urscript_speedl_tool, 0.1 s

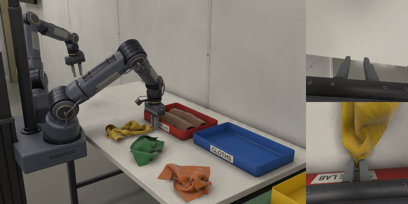R -4 692 1626, 0 100 0, -56 0 83, 10. L -473 562 2162, 8 100 6, -83 10 -55, 30. Base. Camera 1504, -1 33 94, 100 2 0

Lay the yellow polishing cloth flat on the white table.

speedl(in_tool([0.020, 0.001, -0.054, 0.00, 0.00, 0.00]), a=5) # right
rq_move(243) # right
speedl(in_tool([0.000, 0.000, 0.000, 0.00, 0.00, 0.00]), a=5) # left
rq_move(185) # left
set_base([0.000, 0.000, 0.00])
